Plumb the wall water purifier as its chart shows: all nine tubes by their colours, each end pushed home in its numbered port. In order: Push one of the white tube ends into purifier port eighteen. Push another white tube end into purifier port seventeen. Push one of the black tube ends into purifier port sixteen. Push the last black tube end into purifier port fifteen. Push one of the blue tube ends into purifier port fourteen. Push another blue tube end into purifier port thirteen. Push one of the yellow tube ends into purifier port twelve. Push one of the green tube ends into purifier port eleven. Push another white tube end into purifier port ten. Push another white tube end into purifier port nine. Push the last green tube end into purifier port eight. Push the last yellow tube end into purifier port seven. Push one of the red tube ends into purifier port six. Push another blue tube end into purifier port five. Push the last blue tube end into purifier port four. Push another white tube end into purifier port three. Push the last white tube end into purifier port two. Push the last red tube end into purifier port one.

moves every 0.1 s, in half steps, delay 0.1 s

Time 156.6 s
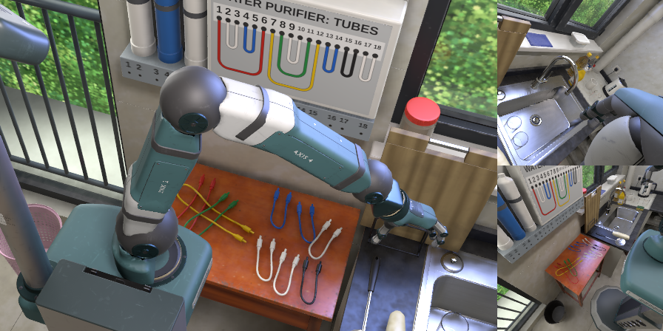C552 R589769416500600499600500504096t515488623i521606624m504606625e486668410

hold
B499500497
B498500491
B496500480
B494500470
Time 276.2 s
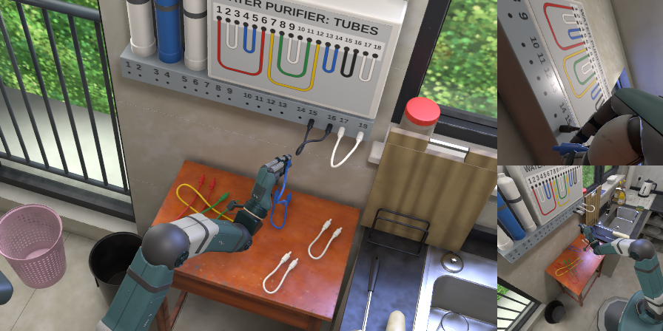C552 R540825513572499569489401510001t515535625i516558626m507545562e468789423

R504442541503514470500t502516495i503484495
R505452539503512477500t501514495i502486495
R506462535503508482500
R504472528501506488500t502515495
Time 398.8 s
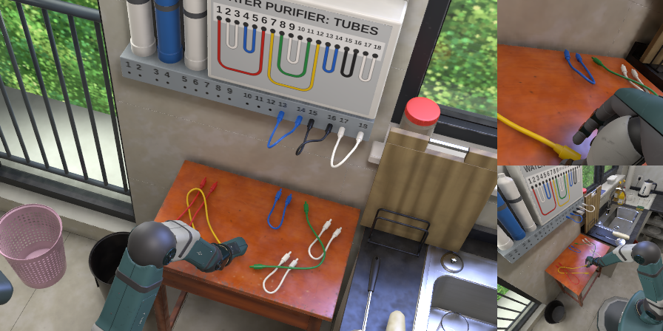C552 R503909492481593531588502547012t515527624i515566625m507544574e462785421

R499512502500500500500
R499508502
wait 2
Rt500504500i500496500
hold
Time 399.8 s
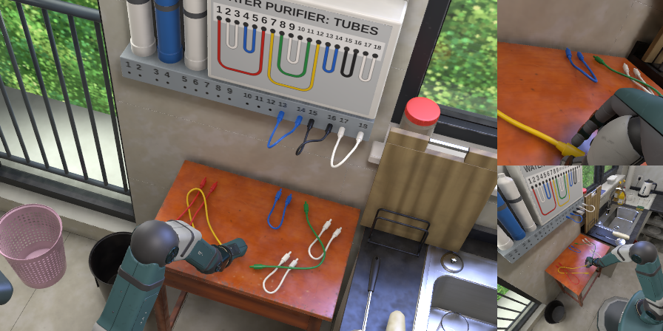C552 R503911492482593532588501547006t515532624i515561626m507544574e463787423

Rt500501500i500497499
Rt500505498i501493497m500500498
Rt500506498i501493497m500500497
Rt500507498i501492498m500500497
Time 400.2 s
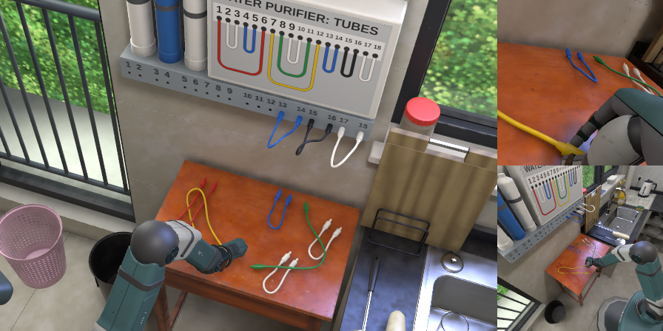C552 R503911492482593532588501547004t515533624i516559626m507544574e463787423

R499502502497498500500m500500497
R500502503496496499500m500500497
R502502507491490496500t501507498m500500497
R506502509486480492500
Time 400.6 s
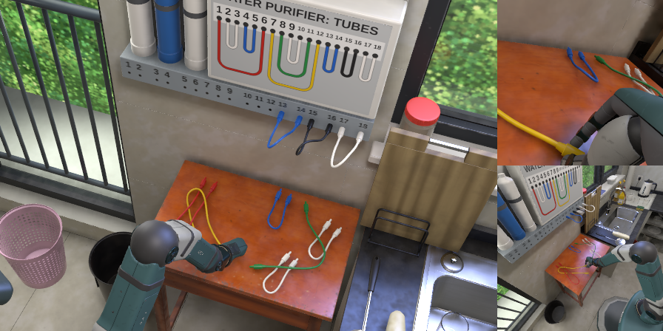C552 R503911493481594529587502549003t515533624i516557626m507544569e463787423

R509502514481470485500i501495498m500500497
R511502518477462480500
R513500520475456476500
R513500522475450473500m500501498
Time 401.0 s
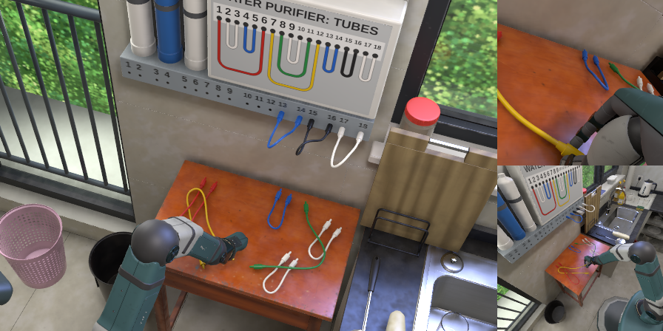C552 R505911494486598515577501564004t515532624i516557625m507544566e463788424

R511500521477448470500
R511502521479446469500t500505499i500496499
R511502518483446467500t500506499m500499501
R511502518485446464500t500507498i500496499
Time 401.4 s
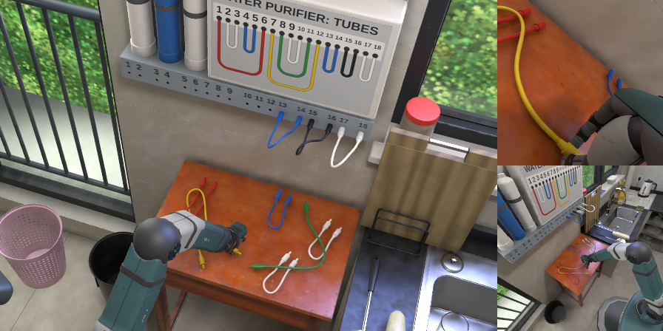C552 R508911498504600496549501587004t516532624i516557625m507545565e464789427

R511504518489448462500t501509498i501495499
R511504518491450458500m500500499
R512506517497452455500t500507498
R514508515499454452500t500507498i501494498
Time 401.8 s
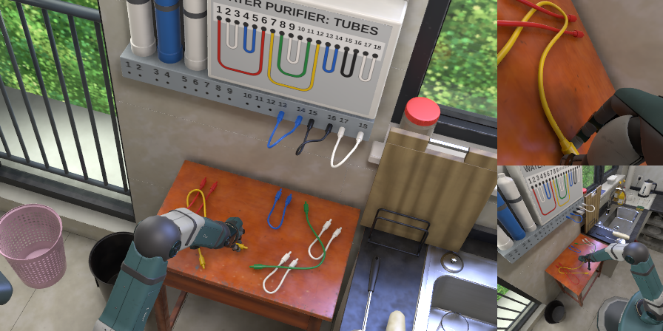C552 R512911502537593495510501599003t516533624i516558626m507544565e464791430

R514508515501460453500
R514508515504466455500
R513508512506472459500
R512508511508480463500
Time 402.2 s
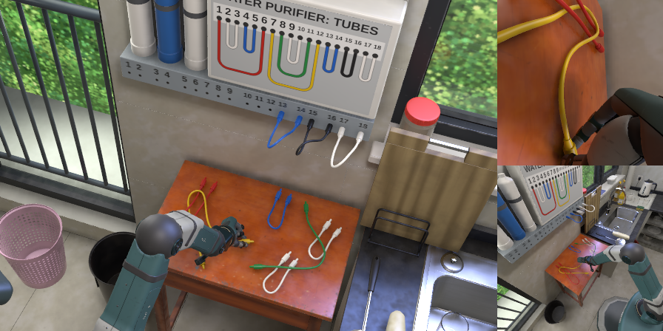C552 R516911506564576509484502599003t515533624i516558626m507544565e465794433

R510506510506486472500
R508506506506490479500
R505504504504494488500
R502502501
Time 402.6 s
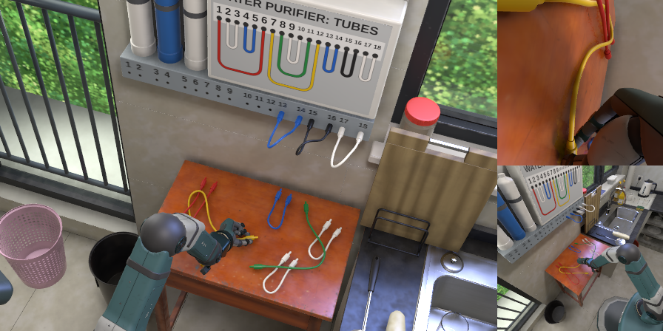C552 R518911508575564518475502597003t515533624i516558626m507544565e466797435

hold
hold
R500502500500500500500t502511497i501490497
R500500500t503512496i502489496m500501499
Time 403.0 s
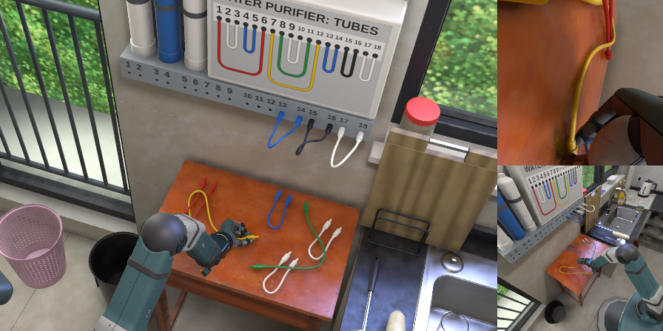C552 R518911508576562519474502597003t515533624i516558626m507544565e466797435

R500494500500498497500t502514496i502487496
R500488500498496496500t503516495i503485495
R500480500498496496500t501511497i501490497m500500499
R500476500t501507498i501493497
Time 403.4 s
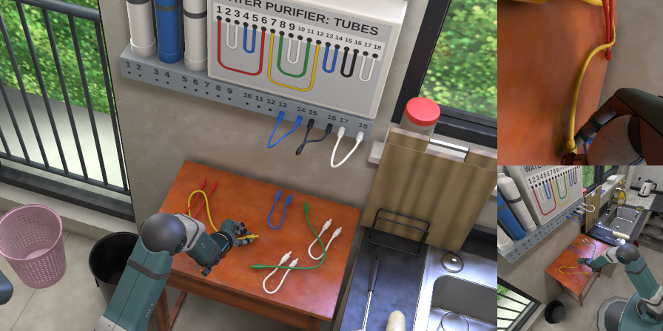C552 R518910508577560520472504596002t516534624i516558626m507545564e466796434

R500476500
R500480500500500500500
R500486500i501492498
hold
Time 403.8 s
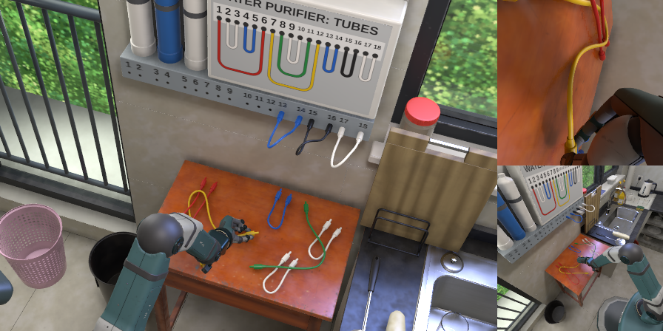C552 R518906508577560520472504596003t516534624i516559625m507545563e464794432

hold
hold
hold
hold
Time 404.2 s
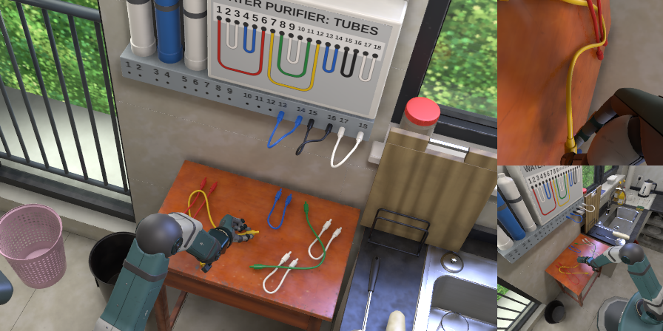C552 R518905508577560520472504596003t516534624i516559626m507545563e464793432

hold
hold
hold
Rt499506498m500500501
hold
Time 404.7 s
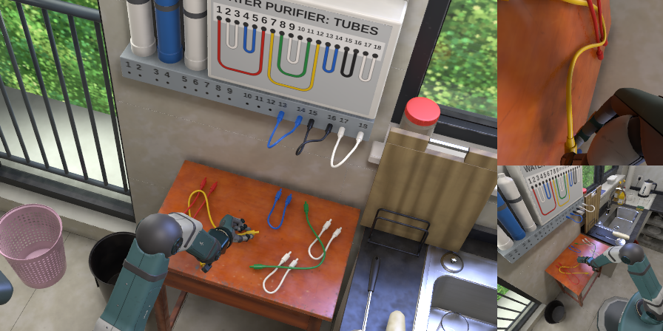C552 R518905508577560520472504596003t516534624i516559626m507545563e464793432

hold
hold
hold
hold
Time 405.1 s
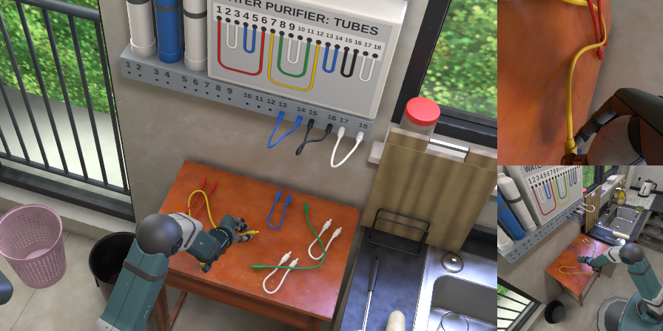C552 R518905508577560520472504596003t515534624i516559626m507545564e464793432

hold
hold
hold
hold
hold
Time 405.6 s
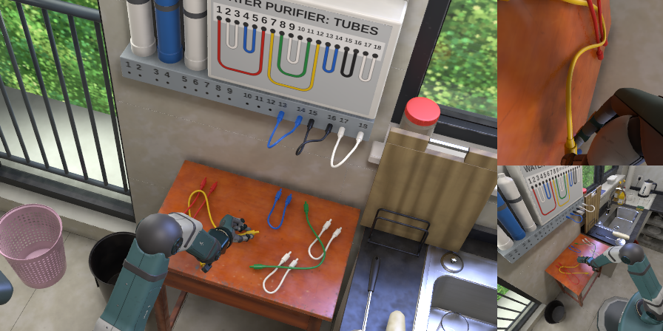C552 R518905508577560520472504596003t515534624i516559626m507545564e464793432

hold
hold
hold
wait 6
R500498500498498496500
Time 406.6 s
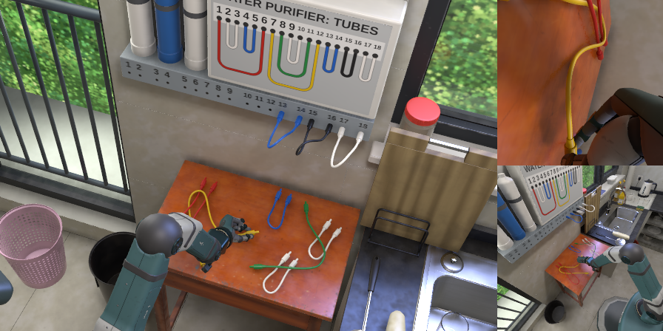C552 R518905508577560520472504596003t515534624i516559626m507545564e464793432

R499498502496496495500t501508498i502491497m500500499
R498494503499496494500
R495488504
R492482504502498497500
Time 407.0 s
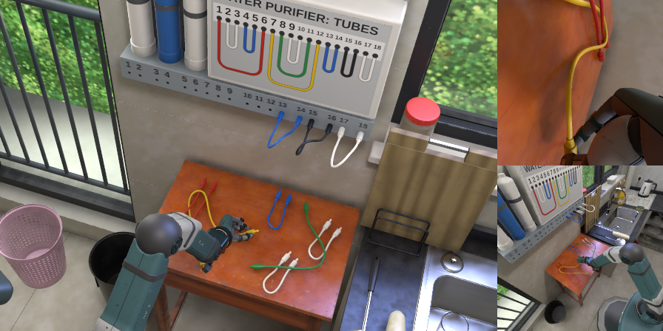C552 R518904508579558521470506595003t516534624i516558626m507545563e464793432

R490476507504496495500
R486468512505494494500
R482460514508494493500
R477448517509492492500
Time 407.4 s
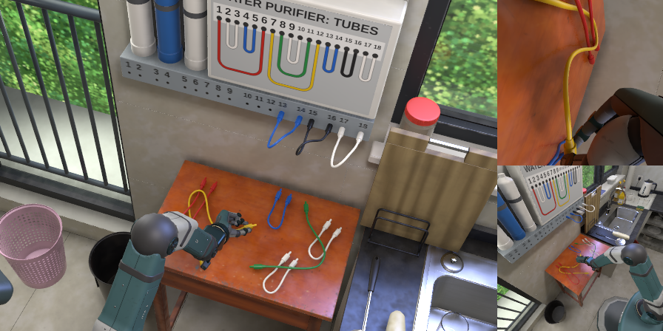C552 R516898510580554525468504594003t516534624i516558626m507545563e462791430

R473440519510492490500
R467430523513490490500
R461422525514488488500
R457412530516488485500
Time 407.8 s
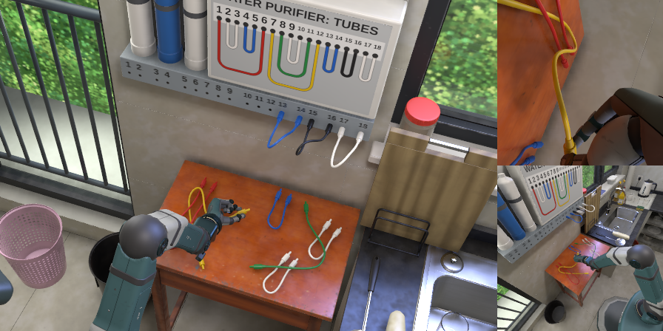C552 R510885515582546534462500593003t516533624i516558626m507545563e457786426

R453406532519486485500
R449402534519486485500
R445398536519486485500
R442394536522486484500
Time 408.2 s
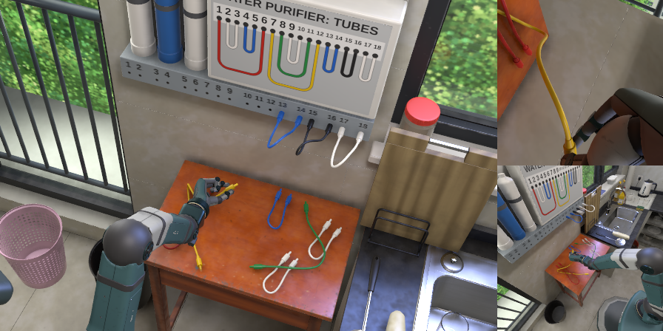C552 R500865522583532546453493588003t516533624i516558626m507545563e450781420

R442392536522486484500
R442394534522486484500
R443396532524488485500t501511497i501490497
R445400529522488487500t501513496i501488496
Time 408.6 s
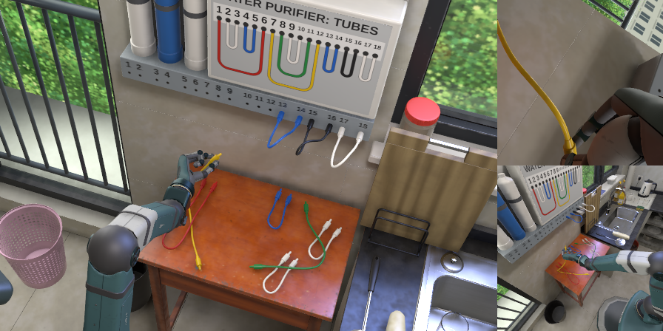C552 R489843529580515558444486582003t516533624i517558626m507545563e444777413

R448404529521490489500t501510497i501490497
R452412524518490489500t501512497i502488496
R456420522517492490500t501514496i502486495
R461430518516492492500t502516495i503484494
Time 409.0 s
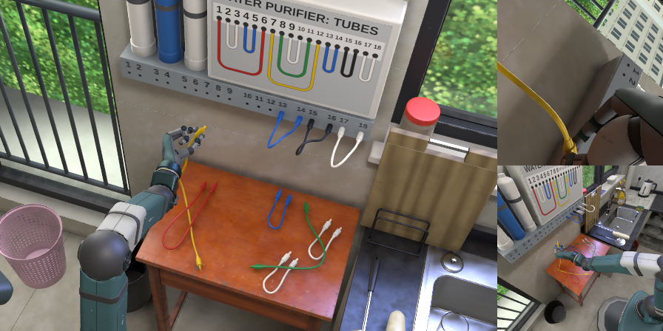C552 R479823535577500564437480575003t515534624i516558626m507545563e441775409

R466436515515494494500t502518493i503483493
R472448511512494494500i503482493
R477456510511496496500
R482466507508498496500t502515495i502485495
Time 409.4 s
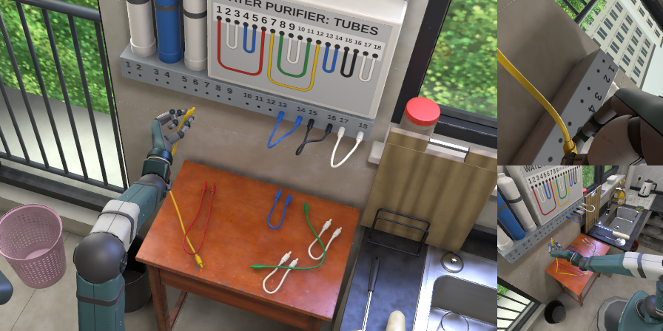C552 R473810538574490566433476571002t515534624i516558625m507545563e439774407

R486474505505498496500t502510497i501491497
R490482503504498498500t502508498i501492498
R493488502
hold
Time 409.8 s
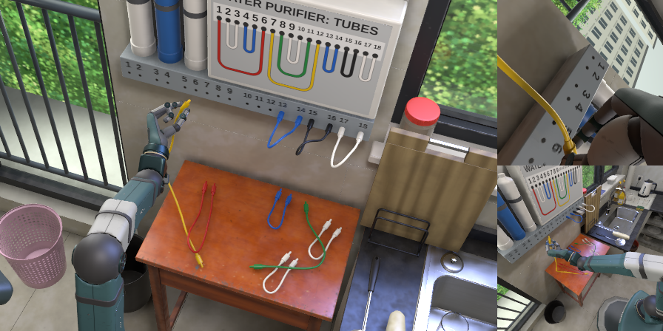C552 R470805539573486567432475569003t515534624i516558626m507545563e438774407

R498496499
R500498500
hold
hold
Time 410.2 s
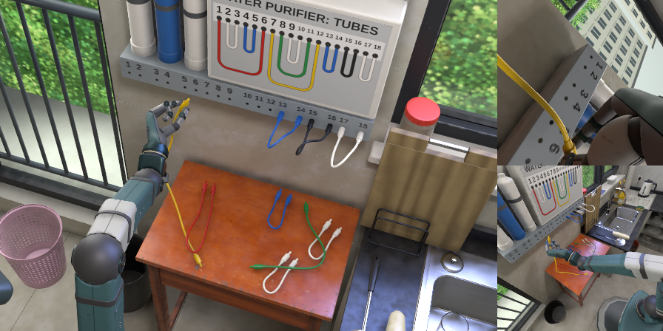C552 R470804539573486567432475569003t515533624i516558626m507545563e438774406

hold
hold
hold
hold
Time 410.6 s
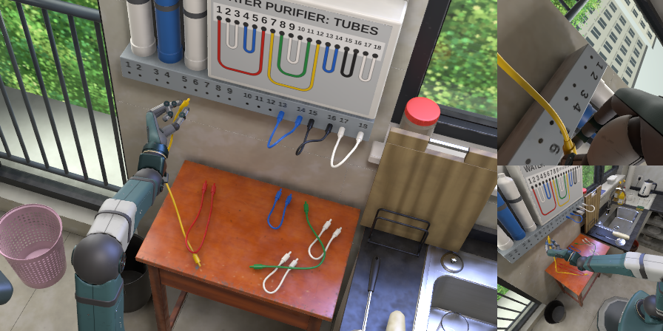C552 R470805539573486567432475569003t515533624i516558626m507545563e438774406

hold
hold
hold
R500498500502500501500
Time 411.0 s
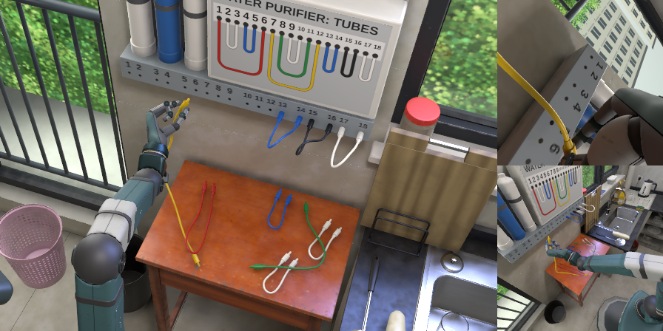C552 R470805539573486567432475569003t515533624i516558626m507545563e438774406

R500498500502498504500
R498496499
R500492497502500501500
R500488497
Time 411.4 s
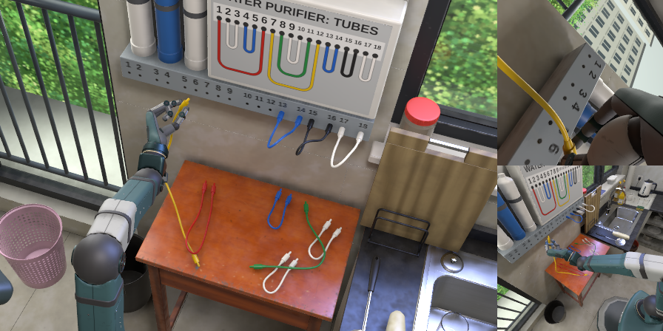C552 R470804539573487567432473568003t515533624i516558626m507545563e438774406

R500486497503500500500
R498480496503500500500
R496474495506500499500
R496466492506500499500
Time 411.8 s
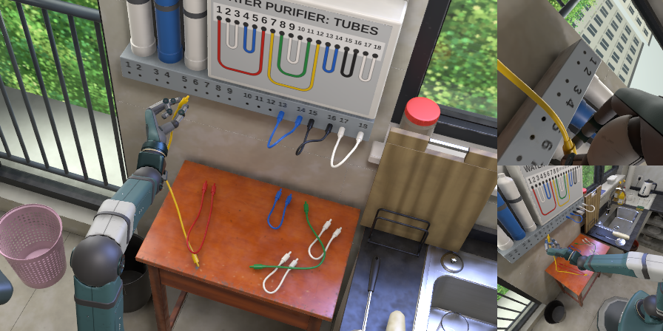C552 R470801539573485567432472567003t515533624i516558626m507545563e438774405

R494460491507500498500
R494452491508500499500
R493448490510500497500
R493446490510500497500
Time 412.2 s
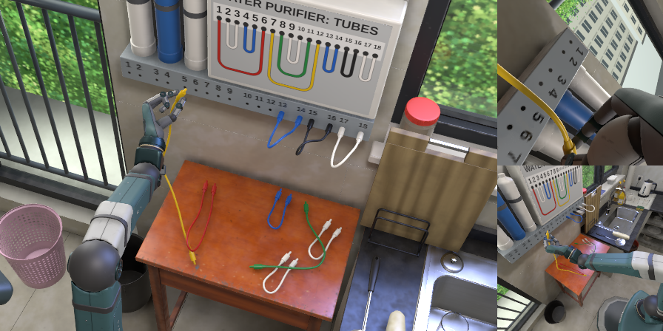C552 R468792537572481567431469566003t515533624i516558626m507545563e437773402

R492442487510500497500
R494440488511500498500
R492440487511498498500
R493446490510498497500
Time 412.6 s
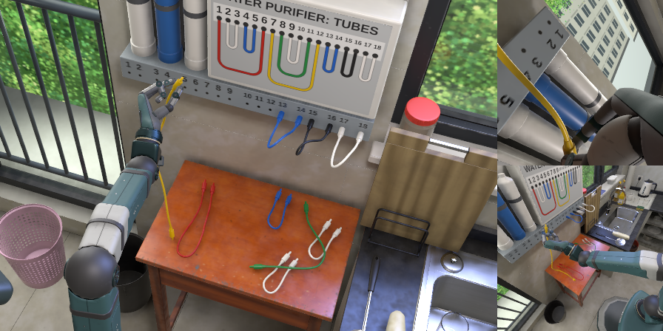C552 R467780534571475565430466563003t515533624i516558626m507545563e436772398

R493448490508500499500
R494452491508500499500
R494460491507500498500
R495466494507500498500
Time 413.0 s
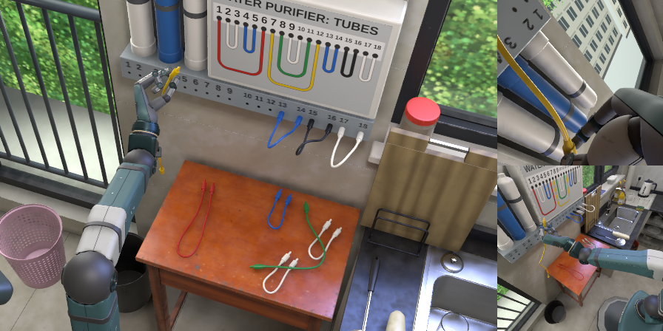C552 R466769532571470564429463561003t515533624i516558626m507545563e436771395

R495470494
R496476495503500500500
R498482496503500500500
R498490499
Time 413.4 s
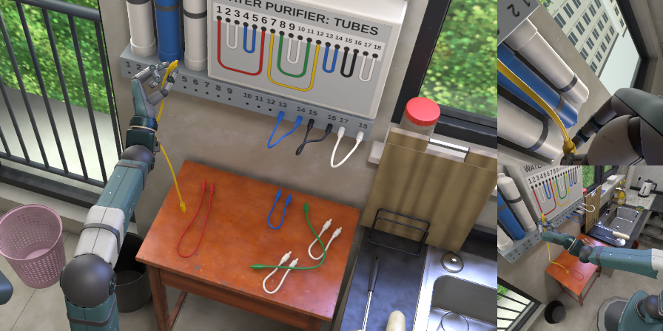C552 R465764531570467563429462559003t515533624i516558626m507545563e435771393

R500494500
R498494499
hold
hold
